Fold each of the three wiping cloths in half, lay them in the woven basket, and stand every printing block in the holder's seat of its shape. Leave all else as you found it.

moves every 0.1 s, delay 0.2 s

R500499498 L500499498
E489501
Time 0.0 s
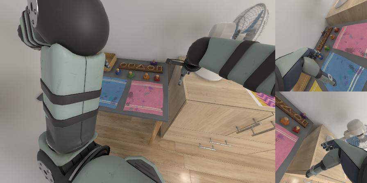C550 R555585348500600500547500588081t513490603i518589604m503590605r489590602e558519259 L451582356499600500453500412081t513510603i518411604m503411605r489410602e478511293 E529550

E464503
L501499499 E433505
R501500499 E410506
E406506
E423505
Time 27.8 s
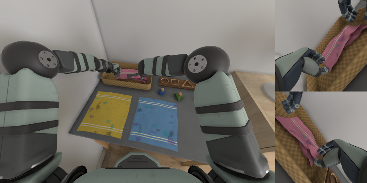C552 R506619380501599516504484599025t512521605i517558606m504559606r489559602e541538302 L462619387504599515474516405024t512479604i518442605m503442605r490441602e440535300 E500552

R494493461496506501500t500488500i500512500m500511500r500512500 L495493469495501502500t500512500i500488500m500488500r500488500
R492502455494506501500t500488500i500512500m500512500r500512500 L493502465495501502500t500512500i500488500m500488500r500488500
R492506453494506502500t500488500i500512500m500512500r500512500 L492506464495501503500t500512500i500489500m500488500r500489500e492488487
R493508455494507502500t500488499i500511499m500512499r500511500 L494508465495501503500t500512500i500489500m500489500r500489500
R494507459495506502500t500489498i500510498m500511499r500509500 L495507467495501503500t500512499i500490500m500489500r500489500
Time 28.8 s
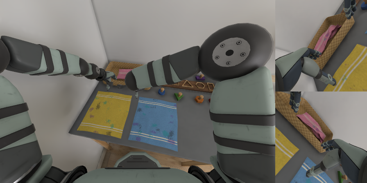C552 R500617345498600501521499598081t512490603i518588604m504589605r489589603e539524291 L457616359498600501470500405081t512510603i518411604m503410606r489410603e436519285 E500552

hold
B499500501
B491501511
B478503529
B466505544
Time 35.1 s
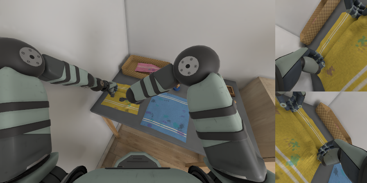C552 R499638343498600502518499598000t514542598i517554604m503554603r490556602e532537298 L457638359498600502463501407000t515456597i517446604m503447603r490443602e434532297 E500552

R500503497t501511495i500485495m500493498r500497500 L500502497499501500500t500491496i500515495m500506499
R500503497499499500500m501492498r500498500 L500502497i499515495r500502500
Rt501512494i499485495r500498500 Lt500490495m501506498r500503500
Rt501510495i499486495 L500502498499501501500t500493497i499514495
Rt500508497i499487496m500493498r500498500 Lt499496499i500512497m501503499
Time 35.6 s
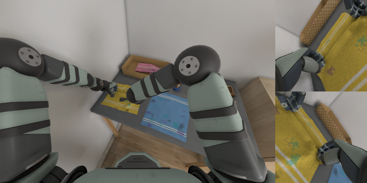C552 R499638343498600502517498599000t515542599i518553604m503553604r490550602e533536299 L457638360499600502463501407000t516456598i518446605m503449604r490449602e434532297 E500552

Rt500505499i500489497m500494499 Lt499499501i500510498
Rt500502500i500491498m500495499 Lt498502502i500508498m500502500r500501500
Rt500499501i500493498m500496499r500498500 Lt498504502i500507498m500501500
Rt499497502i500495499 Lt498506503i500505498r500501500
Rm500497499 Li500505499
R500503496t499500500i500494498m500496499 L500502497t499501501i500506498m500501500
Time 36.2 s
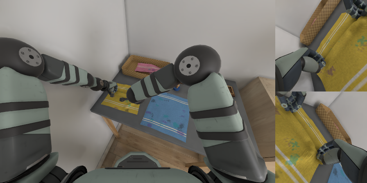C552 R499638344498600502517498599000t514540600i518552605m504552605r489548602e533536299 L457638360498600502462501408000t515459600i517447605m504450604r490452602e434532297 E500552

R500501496 L500500497
Rr500499500 Lt499497499i500506498m500501500r500501500
hold
L500500498
R500500497 L500499498
R500493497 L500492498
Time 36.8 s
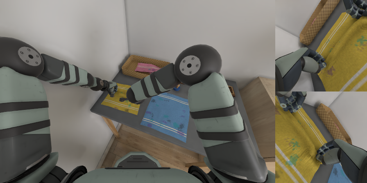C552 R499638343498600502517499599000t514538602i518551605m503550605r490546602e533536298 L457638359498600501462500408000t514462602i518449605m504450604r490453602e434532297 E500552

R500484498 L501483498
R500477499 L502477498
R500475499t500502500 L502476498i500505499m500502499
R500480499 L501479499
R500486499t499494503i500502502m500499501r500496500 L501485500
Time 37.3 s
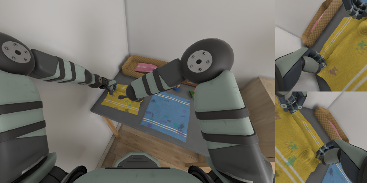C552 R499631342498600501517499599000t513539601i518548604m504548604r490546602e534532296 L457630359498600501462500408000t514462602i518449605m504450605r490454602e434528293 E500552

R500492499t499497503i500500502m500497501 L501493500
Ri500499501 L501497499r500501500
Rt500502501i500495500m500496500
Ri500494500m500496500
hold
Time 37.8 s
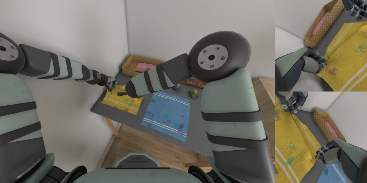C552 R499625343498600501517499599000t512535605i518548605m504545605r490542602e536528293 L457625359498600501462500408000t514462602i518450605m504451604r490454602e434524290 E500552

Rt501504499i499498499m500499500
Ri499498498m500499499
Ri500498499
Rt501505498i500497499
hold
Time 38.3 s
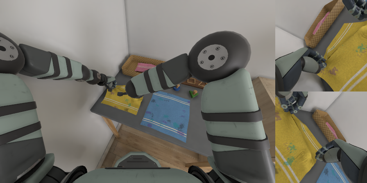C552 R499625343498600501517499599000t512536605i517545605m503543605r490542602e536528293 L457625359498600501462500408000t514463602i518450605m504451604r490455602e434524290 E500552

R500500500t500498500i500503500m500505501r499506501 L500504499
R499502500t500483501i500516501m500516501r499519501 L500510499
R498503500t500472500i501523500m500525500r499529500 L500513500
R498502501t500473500i500522500m500520500r500522499 L500513500
R498502501500499500500i500514499m500515499r501512499 L500512500
R498503500i499507499r501505499 L500513500
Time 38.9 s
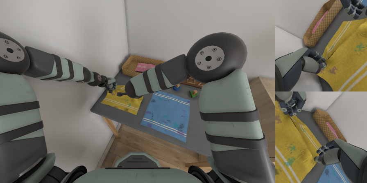C552 R498626343498600501516499599020t512524605i518557606m503557606r488558604e535529294 L457629359498600501462500408000t514463602i518450605m504451604r490455602e434526292 E500552

R498503500 L500512500
R499502500 L500510499
Rr500501500 L501506499
hold
R500499499
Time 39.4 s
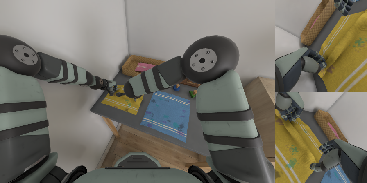C552 R497628344498600501516499599052t512507605i517572605m503571605r489571602e534530294 L457636359498600501462500408000t514463602i518450605m504451604r490455602e434530296 E500552

hold
hold
hold
R501508499
R501517499
R501520499
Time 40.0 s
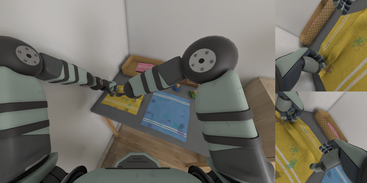C552 R496628344498600501516499599052t512507605i517572605m503571605r489572602e534530294 L457636359498600501462500408000t514463602i518450605m504451604r490455602e434531296 E500552

R502519500
R501516499
R501510499
R501504499
Rt501501500
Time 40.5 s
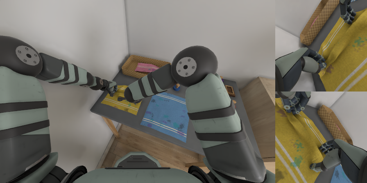C552 R496638344498600501516499599053t512506605i517572605m503571605r489572602e531537298 L457636359498600501462500408000t514463602i518450605m504451604r490455602e434531296 E500552

hold
hold
Rt501502500i500498500m500499501r500498500
R501503498500499500500t501505500i500496500m500497501r500496500
Ri500496500m500496500
Rt500506500m500498500r500496500
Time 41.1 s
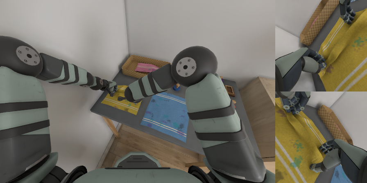C552 R497638344498600501516500599053t512506604i517571605m503571605r489572602e531537298 L457636359498600501462500408000t514463602i518450605m504451604r490455602e434531296 E500552

Rt501519498i500491499m500495499r500496500
Rt502531494i500485498m500491499
R501503499500499500500t503534492i500484497m500489498r500497500
Rt503532491i500487497m500489498r500495500
Rt502518493i500489497m500488498r500492500
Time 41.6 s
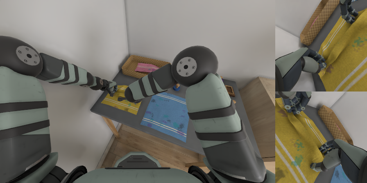C552 R496638344498600500515500599040t512512604i517561604m503568604r489566602e531537299 L457636359498600501462500408000t514463602i518450605m504451604r490455602e434531297 E500552

Rt500508498i500492498m500489499r500490500
R500501496499499500500t500504500m500491500
Ri499492499m500495501r500495499
Rt499501501i499493499r501495498
hold
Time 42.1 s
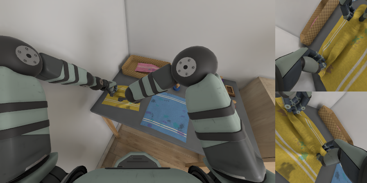C552 R497638344498600501513499599000t515539598i518551603m503553603r489559603e531537298 L457636359498600501462500408000t514463602i518450605m504451604r490455602e434531296 E500552

R501502497499499500500t499500501m500498500r500498500
Rt500502500i500492498m500497500
Rt500506498i500490497m500495499r500499500
R501502497499499500500r500498500
Rt500504498i500491497
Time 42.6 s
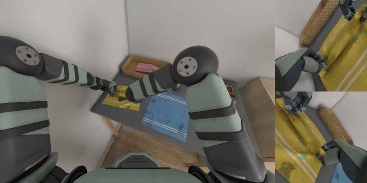C552 R497638344498600501512499599000t514538600i517550604m503551604r490554602e532537298 L457636359498600501462500408000t514463602i518450605m504451604r490455602e434531296 E500552

Rt499501500i500493498m500498499
Rt499498501i500495499m500499500
Rt499496502i500496499
Rt499495502i500497500
Rt499495502i500498500m500500501
Rr500501500
Rt499497501
hold
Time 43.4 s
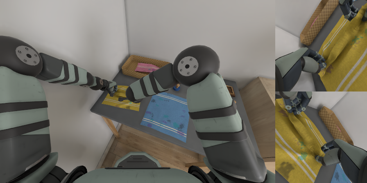C552 R497638344498600501512499599005t513532603i518550605m503549605r490552602e532536298 L457636359498600501462500408000t514463602i518450605m504451604r490455602e434531296 E500552

Rt500501500i500497499
R500501497t500505499i500495499m500498500
R500500497t501508497i500493498m500498499
Rm500497499
Rt501507498
hold
R501498498 L500498499500501500500
R500491498500499501500i499495498m501497499 L501492499500502500500
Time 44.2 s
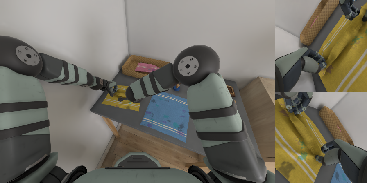C552 R497638344498600500512500599001t513534603i518547605m503549605r490553602e532536298 L457636359498600501462500408000t514463602i518450605m504451604r490455602e434531296 E500552

R500482499 L501484499500503500500
R500477499501498500500m500497499 L502480498500504500500
R500475500 L502479498501504500500
R500480499500499500500 L501483498500503500500
R500486499499499500500 L501487499500502500500
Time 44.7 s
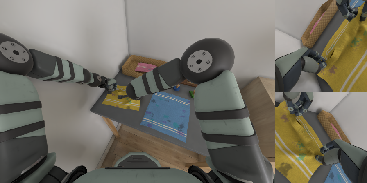C552 R496630344498600501509499600001t513534603i517547605m503548605r490553602e534532296 L457630359498600501457500410000t514463602i518450605m504451604r490455602e433527293 E500552

R501493500
L501498499
hold
hold
hold
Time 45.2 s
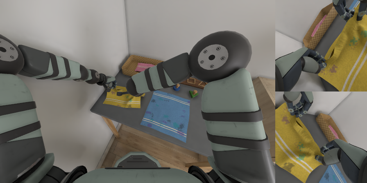C552 R496625344498600500508500600001t513534603i517547605m503548605r490553602e537528293 L457625359498600502455501411000t514463602i518450605m504451604r490455602e433525290 E500552

R501490501501500500500 L502489502
R502479505501501500500 L503478505500499500500
R504467508501502500500 L504468507501498500500
R505460509501503500500 L505461510501498500500
R505456511501503500500 L505456511501498500500
R505456512501503500500 L505456511500497500500
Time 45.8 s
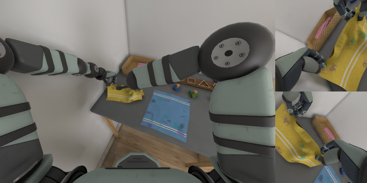C552 R497614347498600501510499599001t513534603i517547605m503548605r490553602e539524290 L458615362499600502457502410000t514463602i518450605m504451604r490455602e434521287 E500552

R505458511501502500500 L505458511500497500500
R505463509501502500500 L505462510501498500500
R504471507501502500500 L504471508501498500500
R503481504501501500500 L502482504
R501491502 L501491502
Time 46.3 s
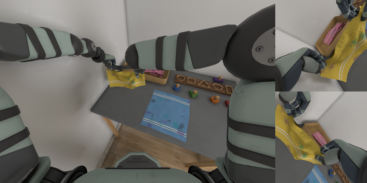C552 R499592353498600503515497599001t513534603i517547605m503548605r490553602e542516283 L461592369499600503461503408000t514463602i518450605m504451604r490455602e437515280 E500552

L501497500
hold
hold
hold
hold
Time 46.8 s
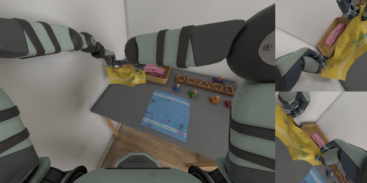C552 R499589355498600504516497599001t513534603i517547605m503548605r490553602e542515281 L461589370499600503461503408000t514463602i518450605m504451604r490455602e438514279 E500552

R501500498
hold
hold
R501499499
hold
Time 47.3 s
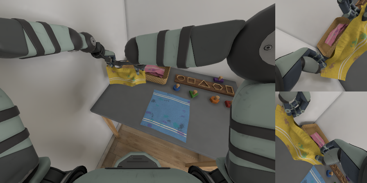C552 R499589354498600504516497599001t513534603i517547605m503548605r490553602e542515281 L461589369499600503461503408000t514463602i518450605m504451604r490455602e438514279 E500552

hold
hold
B505498494
B516495482
B528491467
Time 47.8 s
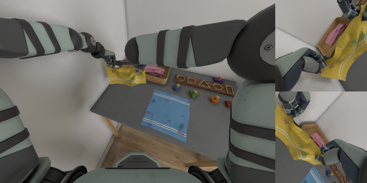C552 R500589354498600504516496599001t513534603i517547605m503548605r490553602e542515281 L461589370499600503461503408000t514463602i518450605m504451604r490455602e438514279 E500552

B536488457
B539486455
B534488460
B525492471
B511496486
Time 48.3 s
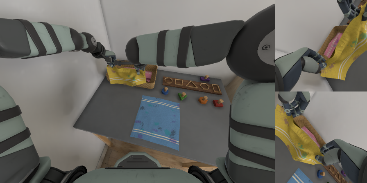C552 R500590354498600503516497599001t513534603i517547605m503548605r490553602e540515279 L461590370499600503461502408000t514463602i518450605m504451604r490455602e437514276 E500552

hold
hold
hold
hold
hold
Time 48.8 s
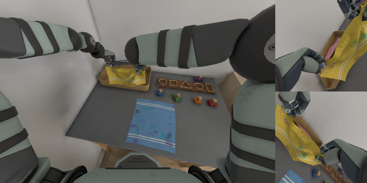C552 R500588354498600504515496599001t513534603i517547605m503548605r490553602e542515282 L461588369499600504461503408000t514463602i518450605m504451604r490455602e438514280 E500552

hold
hold
R501498497
hold
hold
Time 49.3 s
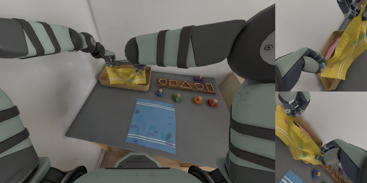C552 R500589354498600504516497599001t513534603i517547605m503548605r490553602e542515281 L461589369499600503461503408000t514463602i518450605m504451604r490455602e438514279 E500552

hold
hold
hold
hold
hold
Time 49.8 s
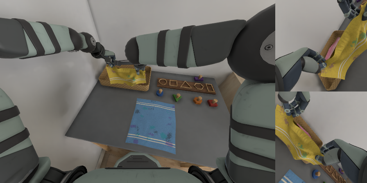C552 R500589354498600504516497599001t513534603i517547605m503548605r490553602e542515281 L461589369499600503461503408000t514463602i518450605m504451604r490455602e438514279 E500552

hold
hold
hold
hold
hold
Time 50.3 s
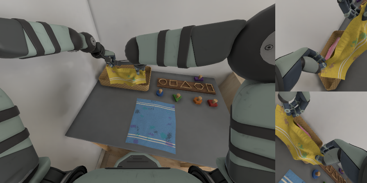C552 R500589354498600504516497599001t513534603i517547605m503548605r490553602e542515281 L461589369499600503461503408000t514463602i518450605m504451604r490455602e438514279 E500552

hold
hold
hold
hold
hold
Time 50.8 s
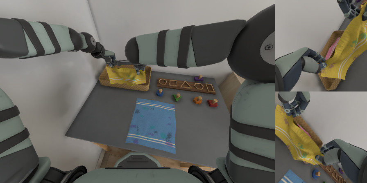C552 R500589354498600504516497599001t513534603i517547605m503548605r490553602e542515281 L461589369499600503461503408000t514463602i518450605m504451604r490455602e438514279 E500552

hold
R501499501 L501499500
R501499510502499500500 L501499507502498499500
R503500523504497499500 L501499515504497498500
R504500536506496498500 L501500524506496497500
R505500544508495498500 L501501531508494496500
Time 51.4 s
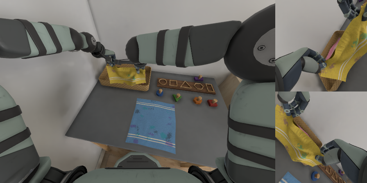C552 R500589358498600506514494599001t513534603i517547605m503548605r490553602e541516282 L461589372500600505463505407000t514463602i518450605m504451604r490455602e438515281 E500552

R506502547509495498500 L501502534508494496500
R507504546509496499500 L503504534508496496500
R507507544509497499500 L505507536509497496500
R507510543509498499500 L506510538509498497500
R507513541510499499500 L506513539509499498500
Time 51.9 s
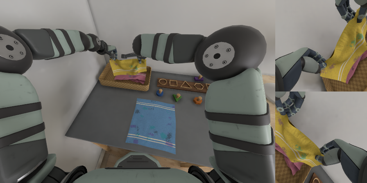C552 R502591384501598520505480598001t513534603i517547605m503548605r490553602e538525291 L462591391506598520473521406000t514463602i518450605m504451604r490455602e439523290 E500552

R508516540510500500500 L507515540509499498500
R508517538509500500500 L507517539508500497500
R507519533507500500500 L506519533507500497500
R503525515503500500500 L503525514503500499500
R500529494499500500500 L500528494499500501500
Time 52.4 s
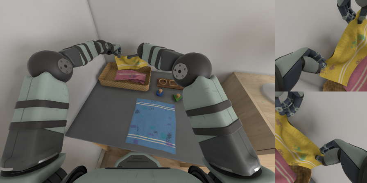C552 R506599407501593536504464593001t513534603i517547605m503548605r490553602e534543302 L465599413510593534475536410000t514463602i518450605m504451604r490455602e442543304 E500552

R498527481497500500500 L498526481497500502500
R498525476495500500500 L497524476496500502500
R497524476494500501500 L497524476495500501500
R497523478494500501500 L497523478494500501500
R497522478494500500500 L497522478494500502500
